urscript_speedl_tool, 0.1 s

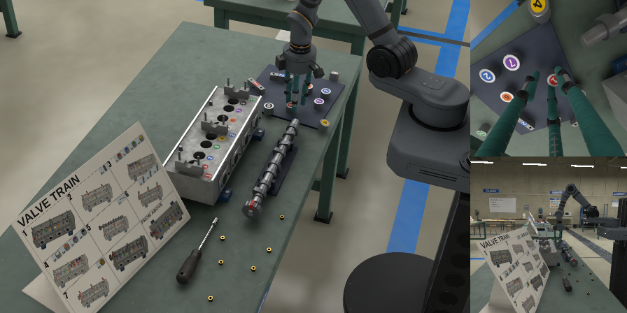R 197 1279 1720, 0 100 0, -18 0 -98, 37. Base. Camera 1320, 0 66 75, 100 -1 0

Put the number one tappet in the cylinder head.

speedl(in_tool([0.000, 0.000, 0.000, 0.00, 0.00, 0.00]), a=5)
rq_move(196)
set_base([0.000, 0.000, 0.00])
